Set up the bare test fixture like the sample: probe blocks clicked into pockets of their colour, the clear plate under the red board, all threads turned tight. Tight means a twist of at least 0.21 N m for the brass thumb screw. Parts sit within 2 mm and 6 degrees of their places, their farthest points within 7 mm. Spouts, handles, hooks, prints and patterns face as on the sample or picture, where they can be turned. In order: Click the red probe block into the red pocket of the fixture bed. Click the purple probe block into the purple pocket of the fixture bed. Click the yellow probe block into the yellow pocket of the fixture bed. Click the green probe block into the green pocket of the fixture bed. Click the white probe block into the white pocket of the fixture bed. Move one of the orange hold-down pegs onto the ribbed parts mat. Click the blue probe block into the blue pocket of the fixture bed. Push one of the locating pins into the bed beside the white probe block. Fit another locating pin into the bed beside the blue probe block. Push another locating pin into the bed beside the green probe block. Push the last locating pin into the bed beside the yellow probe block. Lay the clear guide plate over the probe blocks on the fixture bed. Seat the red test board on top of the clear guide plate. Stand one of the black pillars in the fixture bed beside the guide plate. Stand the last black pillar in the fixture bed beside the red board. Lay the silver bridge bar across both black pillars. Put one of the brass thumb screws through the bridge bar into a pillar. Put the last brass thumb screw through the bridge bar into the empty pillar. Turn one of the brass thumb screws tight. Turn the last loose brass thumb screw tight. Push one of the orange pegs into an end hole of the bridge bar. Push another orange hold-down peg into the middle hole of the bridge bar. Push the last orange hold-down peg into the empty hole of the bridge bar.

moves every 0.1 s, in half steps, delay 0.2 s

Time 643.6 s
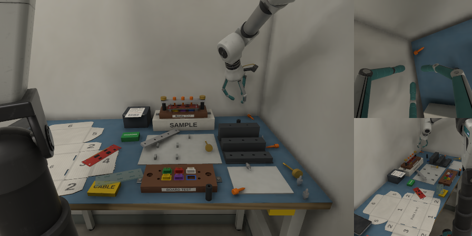C524 R577580481533583545437555445043t500472699i524514699m476514700e562466374

R564562527517508495500
R545546518513506496500
R523526508
hold
R501502496
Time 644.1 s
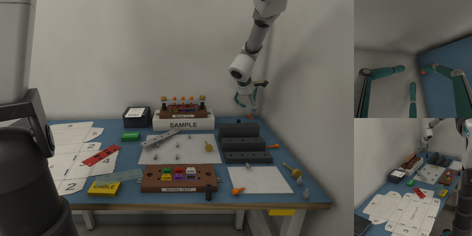C524 R592593489539575553436564457043t500472699i524514699m476514700e556470388

hold
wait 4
R494496493
R493498492
hold
R496498493
